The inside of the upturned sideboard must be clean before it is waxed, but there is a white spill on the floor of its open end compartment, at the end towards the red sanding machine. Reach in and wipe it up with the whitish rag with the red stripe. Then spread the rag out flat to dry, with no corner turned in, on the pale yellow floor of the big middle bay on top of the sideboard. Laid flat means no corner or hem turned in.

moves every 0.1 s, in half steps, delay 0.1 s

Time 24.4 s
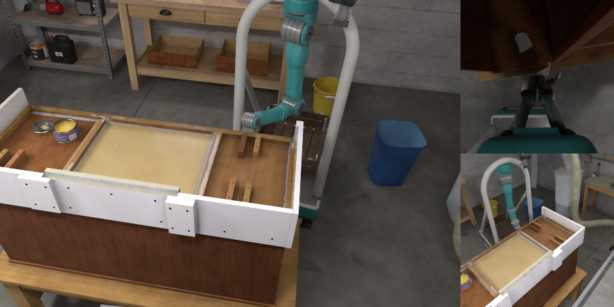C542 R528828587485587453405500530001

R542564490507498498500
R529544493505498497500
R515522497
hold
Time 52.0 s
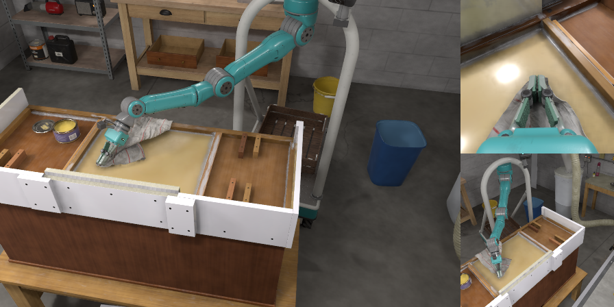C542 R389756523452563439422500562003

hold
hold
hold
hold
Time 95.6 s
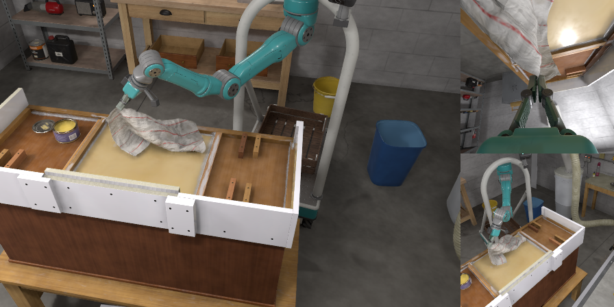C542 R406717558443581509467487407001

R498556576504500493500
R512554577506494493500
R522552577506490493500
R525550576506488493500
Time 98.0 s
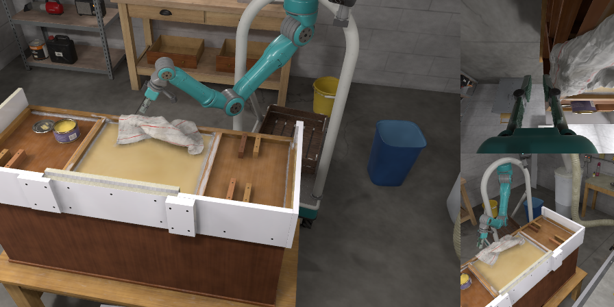C542 R416753606452588508487502401022

hold
R501496502498502500500
R503484503489508502500
R503472503479516503487
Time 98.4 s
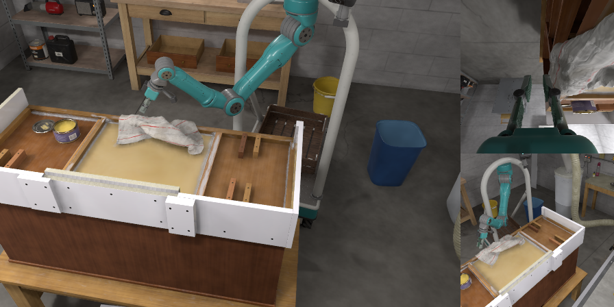C542 R416753606453588507485500401022

R503466503475522502500
R504464501472522504500
R507462498470522503500
R507462496470524503500
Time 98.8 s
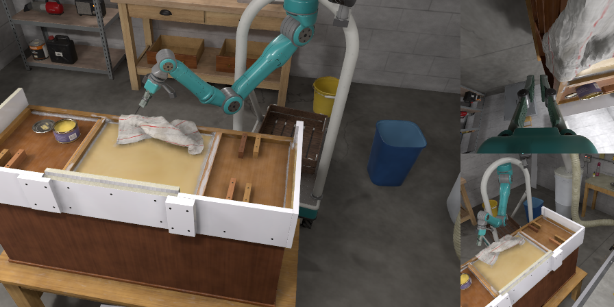C542 R417746606451587498470481406007

R508462494472524504500
R508464492472524504500
R507468487471524499500
R508474483472524497500
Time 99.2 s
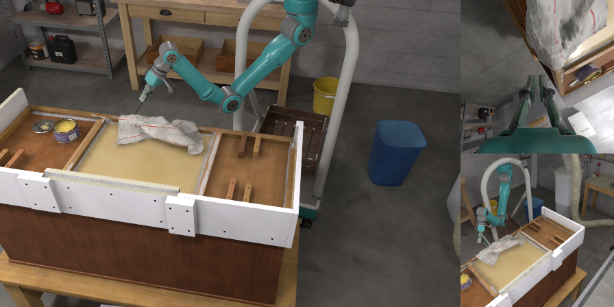C542 R418738604448585489455461420007

R509480480474522496500
R510484478474522496500
R508488477475522494500
R508488477475522492500
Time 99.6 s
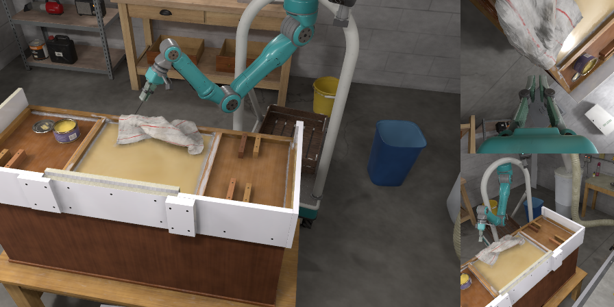C542 R419735600448583481440449438007

R508488477478520490500
R508488477480520491500
R508488477480520491500
R508488477480520491500
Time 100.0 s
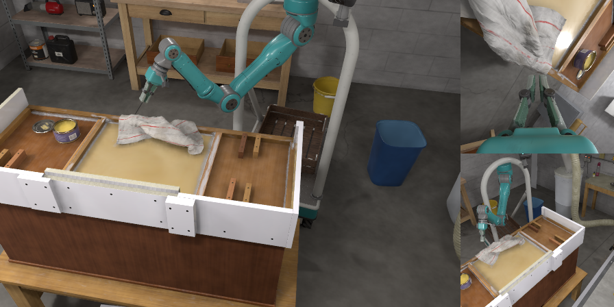C542 R421733594451583476428445458007

R507488479480520489500
R508488477482520489500
R508488477482520489500
R508488477482520489500
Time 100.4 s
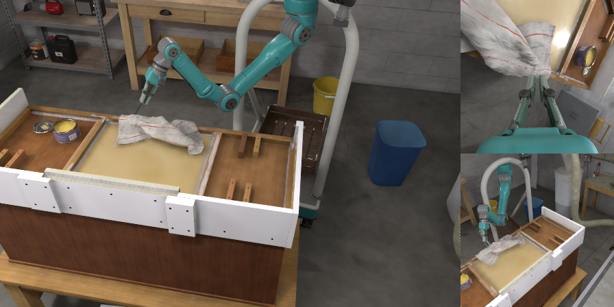C542 R422731589453584471419447477007

R505488479482520488500
R505488479481520487500
R505488479481520487500
R506488477482520488500
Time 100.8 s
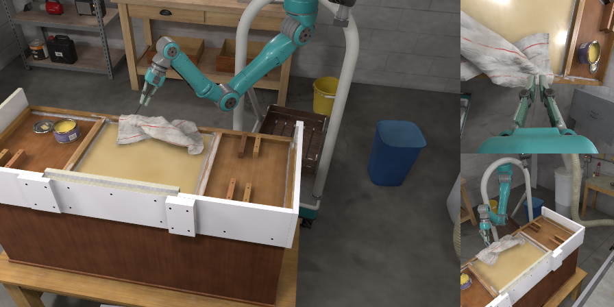C542 R423729584457584466412453498007

R506486477483520486500
R508488477483520486500
R507488479483518486500
R506486477483518486500
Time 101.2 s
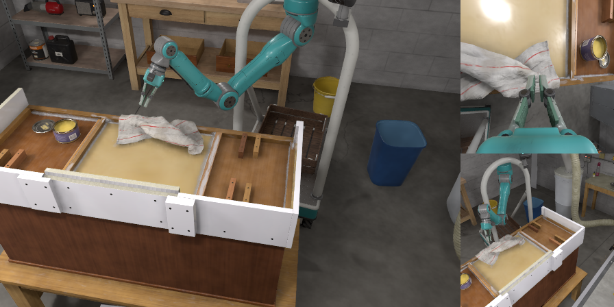C542 R424727578460584462408464517007

R503486478481520485500
R505488479481520485500
R505488479483520486500
R506486477483520484500
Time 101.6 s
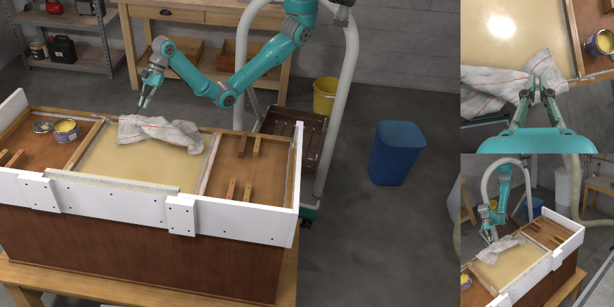C542 R424725573464582457409478534007

R505486479483520484500
R503486480485520484500
R505488481487518485500
R504490484489516487500
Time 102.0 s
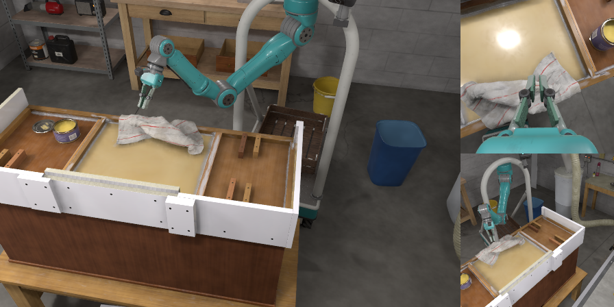C542 R425722568467582453413494550007

R504492491493510494500
hold
hold
hold
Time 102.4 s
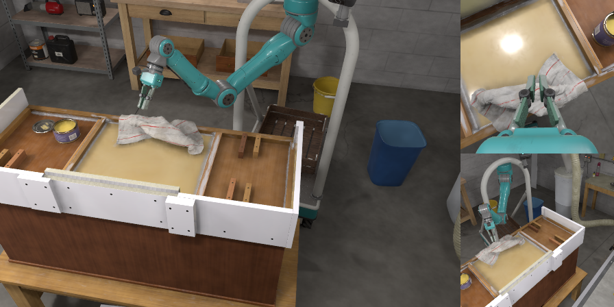C542 R425722566468581451417500555007

R487514495498500500500
R468532486
R452550478498502501500
R443560472497502503500
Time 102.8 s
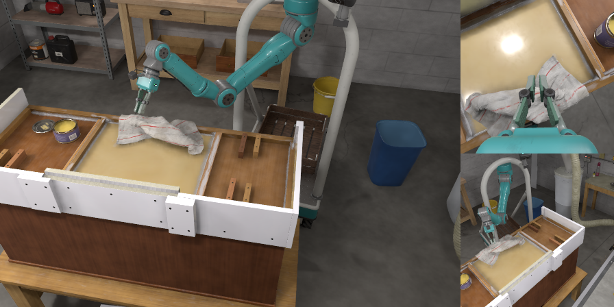C542 R420727564468581451417501555007

R437566470497502503500
R437566470495504503500
R445564474
R456562479497502503500
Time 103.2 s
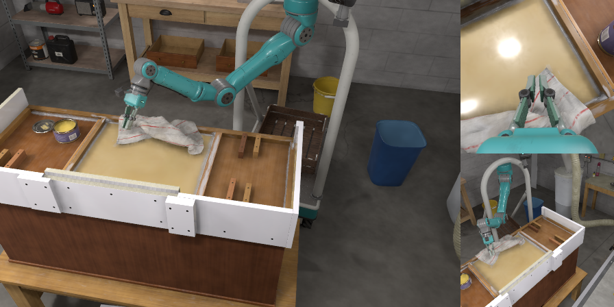C542 R407742557466579450418501557007

R474558490
R492552498
R502538500
R501524496
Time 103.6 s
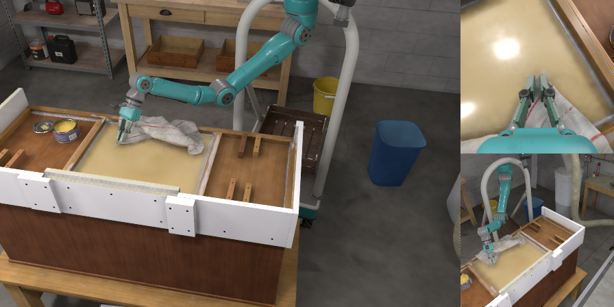C542 R402754554465579449418501557007

R497510479498500501500
R496500458495498503500
R494502439495498505500
R492502430495498505500
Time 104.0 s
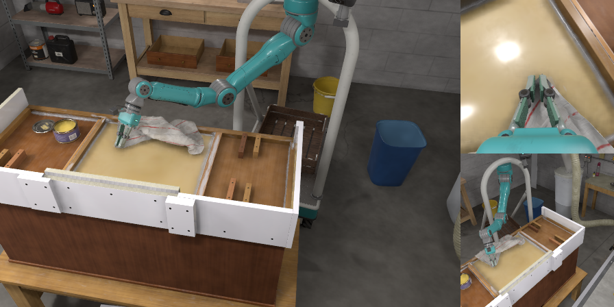C542 R400756548464577447418501557007

R491500428493498504500
R491500426490498508500
R491500428487498509500
R488500429485498511500
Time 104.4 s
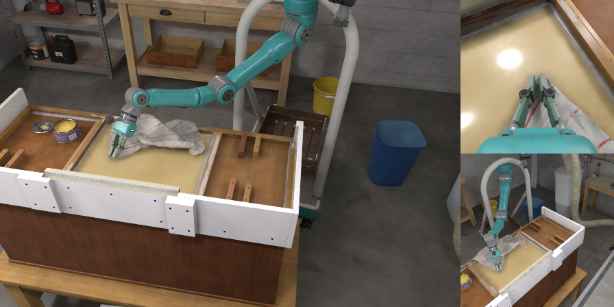C542 R398756532462572442417501555007

R483500434480500514500
R474502446478502515500
R460500480480506516500
R450502512483510512500
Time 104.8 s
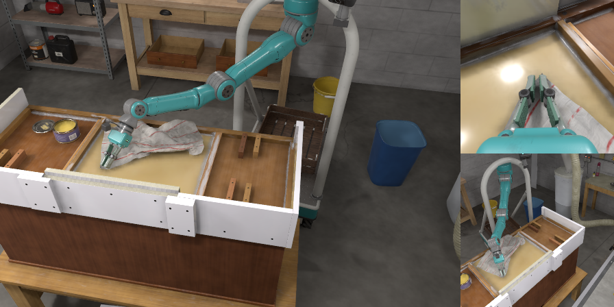C542 R393756519455559433417501556007

R455500532490510508500
R468496538
R487476528500502500500
R504450517
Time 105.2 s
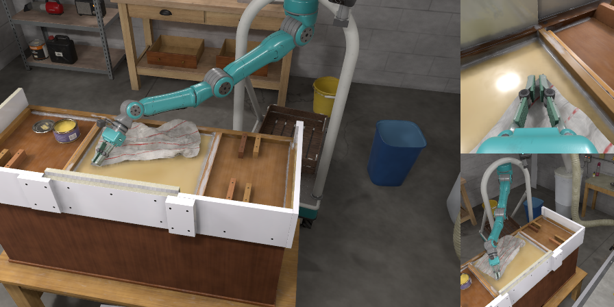C542 R384756525449553432420501560007

R531434516502498500500
R554432521504496499500
R578446525505492497500
R595460525505490495500
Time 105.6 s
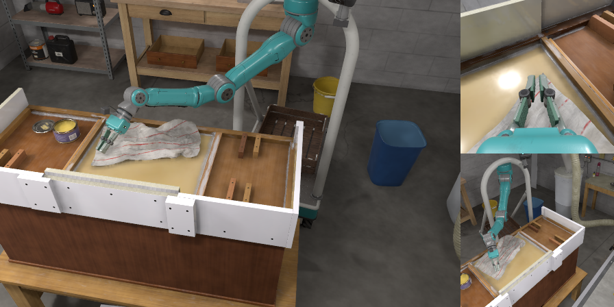C542 R392743529451554432419500558007

R603472527507490496500
R605472525507488496500
R605474525507488496500
R603474525510488494500
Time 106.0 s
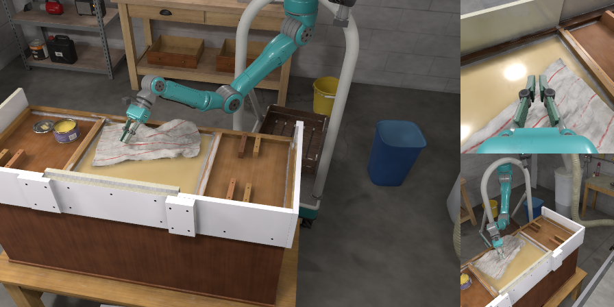C542 R414737535458559431415500552007

R603472527510488494500
R603472527507488496500
R605474525507488496500
R605472525508488494500
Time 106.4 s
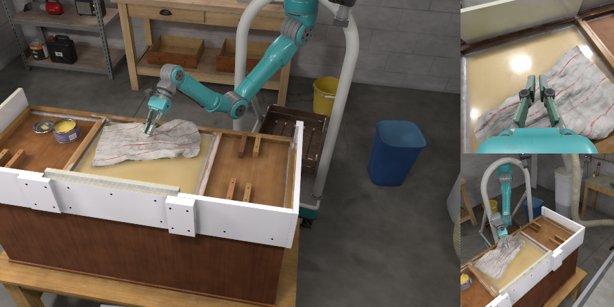C542 R436732541465564432411499545007

R601472526508488494500
R597474524508488494500
R580480519507490496500
R558484516505492497500
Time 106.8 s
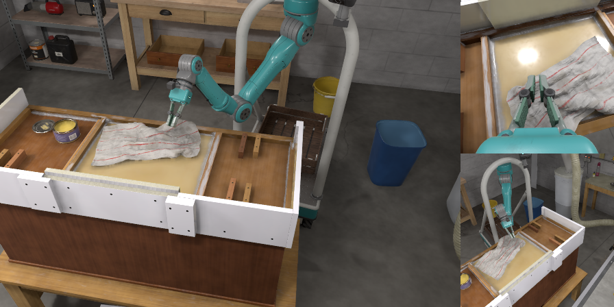C542 R457726546472569433408500538007

R533490508
R512494503502498499500
R502498500
hold
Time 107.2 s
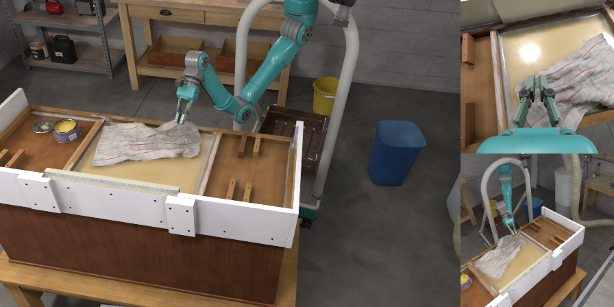C542 R462725548474570434407500536007

hold
hold
R508512494502492499519
R515528487506484499500
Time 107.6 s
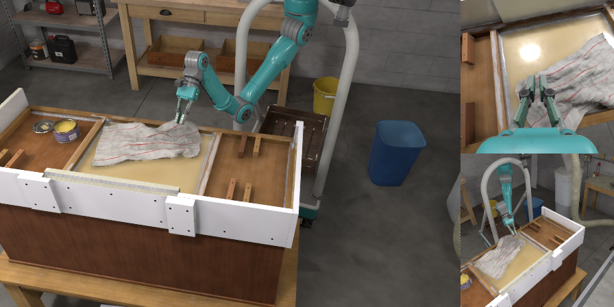C542 R462725547475571434406500535007

R518536484508478500500
R519538482508478500500
R519538482509478498500
R519538482509478498500
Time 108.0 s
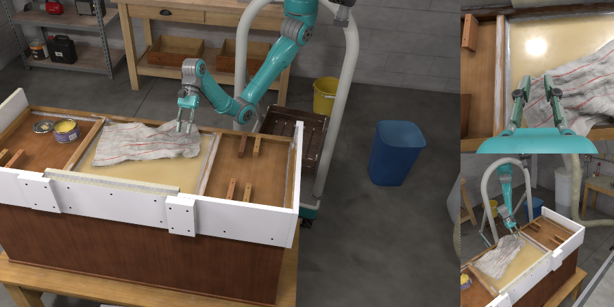C542 R466734543486575435402499520026

R519538482508476500500
R518540484508476500500
R516544485511476498500
R512548486511474498500
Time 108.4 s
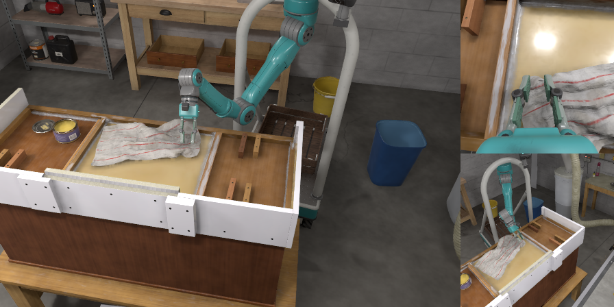C542 R469743539498579439400499502026

R508548492508474500500
R505544497508478500500
R502534500508482500500
R500522498506486499500
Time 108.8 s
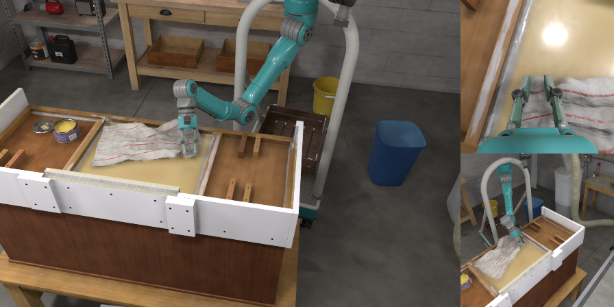C542 R471754537508584446401500484026

R502510484508498500500
R507500465510508502500
R510502451514514503500
R506502448514516501500
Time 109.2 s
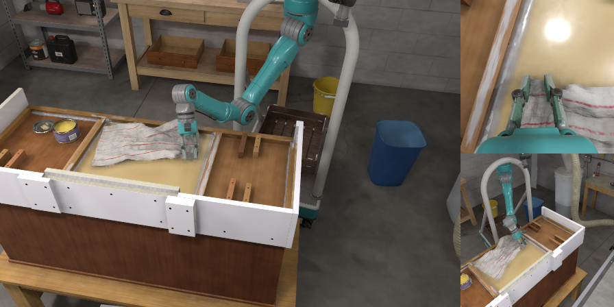C542 R471756532508587451401500484026

R505502446514516501500
R505502446514516501500
R503500445514516501500
R499500444512516501500
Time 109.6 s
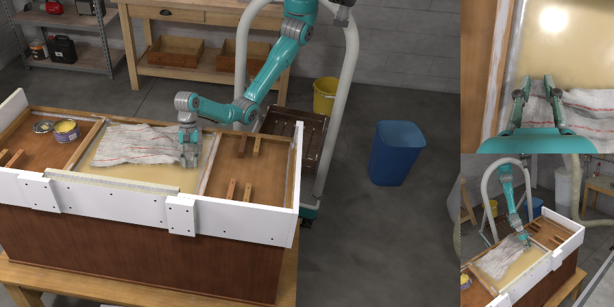C542 R472756520502592461400501495026

R497500444506516499500
R496500448502516500500
R495500453501514502500
R495496460500512500500
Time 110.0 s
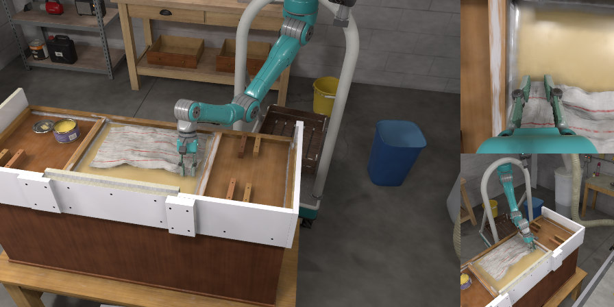C542 R471756509498594466400500507026

R497474479
R498448500498504501500
R496426526493504502500
R490420549489508503500
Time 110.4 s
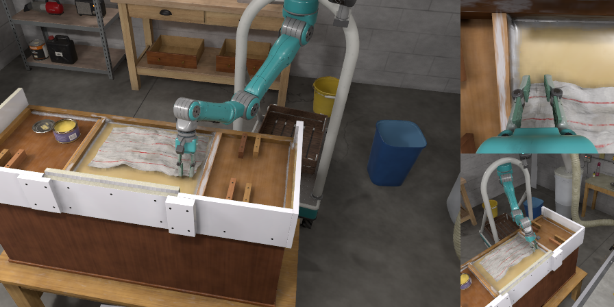C542 R470749505496594465401500511026

R482434574485512504500
R478452589482514506500
R476462599480516505500
R476462599480518505500
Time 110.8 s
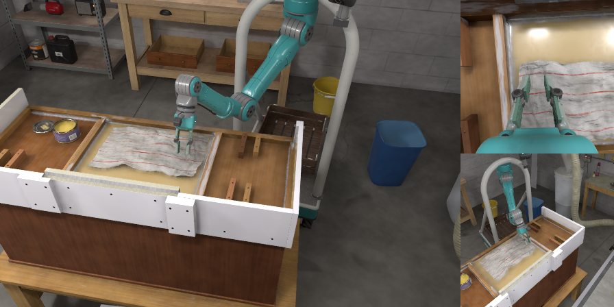C542 R466736522489588455402498521026

R475462601480518505500
R475462601480516505500
R475462601480516507500
R476462599480518507500
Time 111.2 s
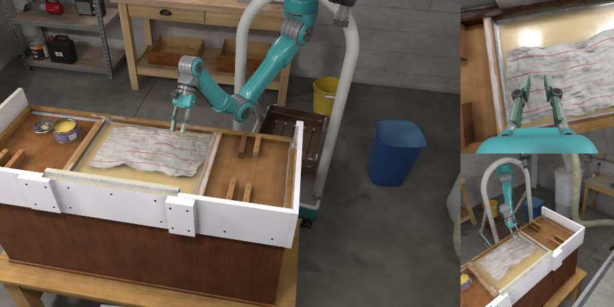C542 R460728543478580444406498533026

R476462597480518505500
R477464593480516505500
R482472576485512504500
R487478552489508503500
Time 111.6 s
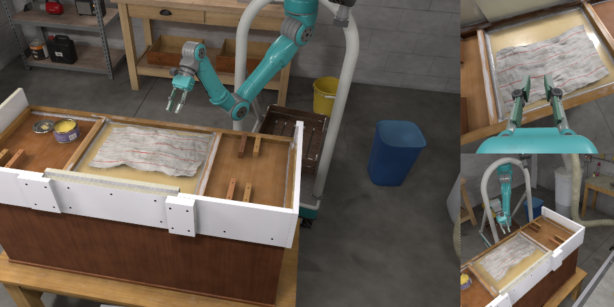C542 R455721563467569436411500545026

R495488528
R500494510
hold
hold
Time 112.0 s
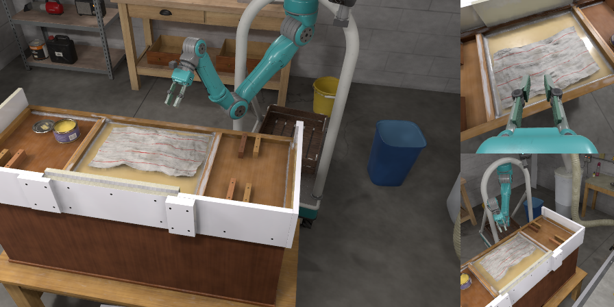C542 R453719568465567434412500547026

R522494503498496501540
R544490506493490502540
R564488507489482503540
R578486509489478503540
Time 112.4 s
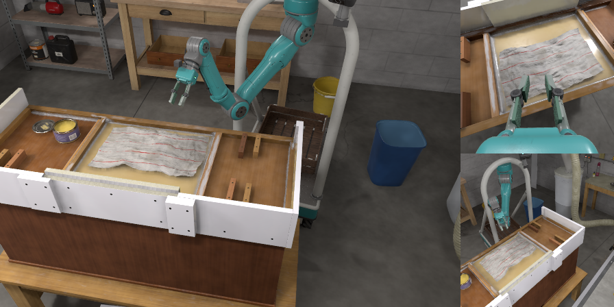C542 R459718569468564430409501542036

R586484511487476503540
R590484511486474505533
R586484511486474505500
R580484509487476503500
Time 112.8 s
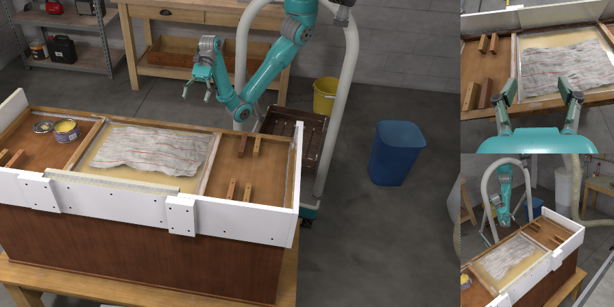C542 R478715571479556420403500526083

R564486507489480502500
R546492505494486501500
R524494504
R508496502498496500500
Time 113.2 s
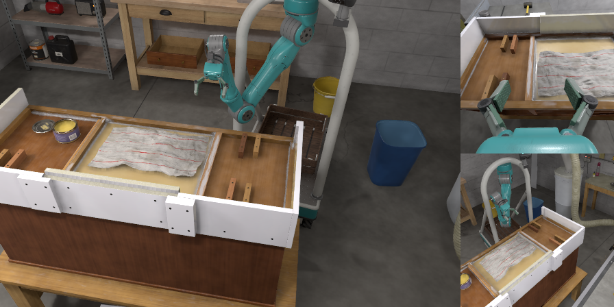C542 R490713572488550414401500514096

R501498502
hold
hold
hold
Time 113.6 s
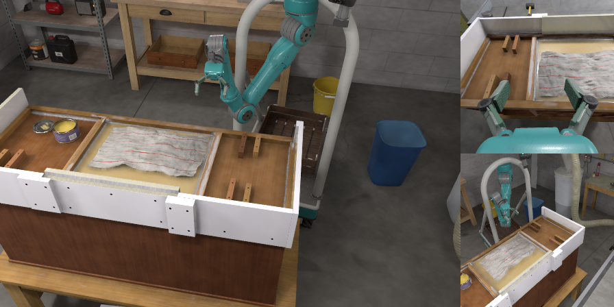C542 R490713572489550414401500513096

hold
hold
hold
hold
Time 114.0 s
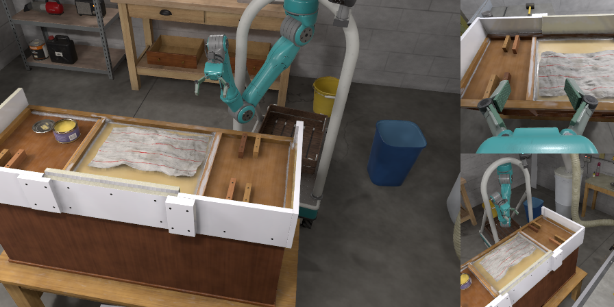C542 R490713572489550414401500513095

hold
hold
hold
hold
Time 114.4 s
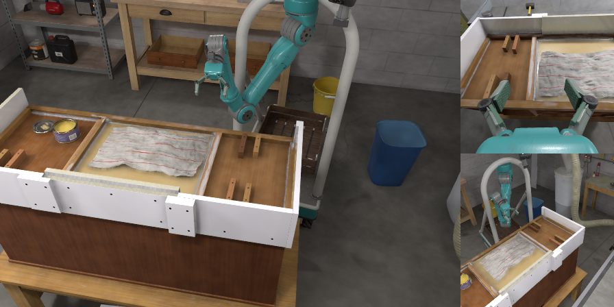C542 R490713572489550414401500513095

hold
hold
hold
hold
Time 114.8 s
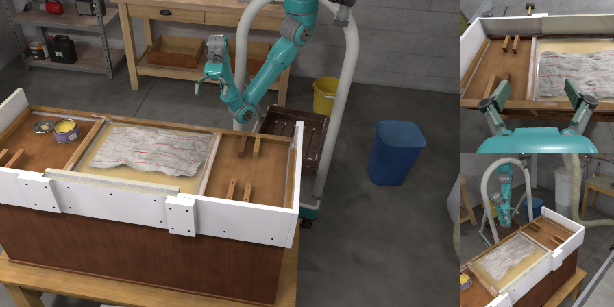C542 R490713572489550414401500513095

done
